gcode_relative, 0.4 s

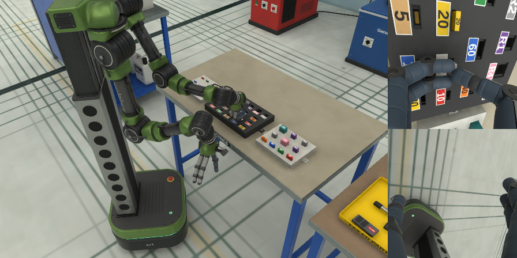R 379 -447 77, -14 -43 -89, -57 -70 43, 126, tips 0 -75 146, 12 74 147, -12 74 147. L 585 -64 47, 23 22 -95, 80 51 32, 0, tips 0 8 129, 12 -6 130, -12 -6 130. Base. Camera 344 -1299 1080, 0 75 -66, 100 -6 -7

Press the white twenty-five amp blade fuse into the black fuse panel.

T1 G91 G1 X-0.5 Y0.3 Z0.4
T2 G91 G1 X-3.4 Y3.4 Z-21.4
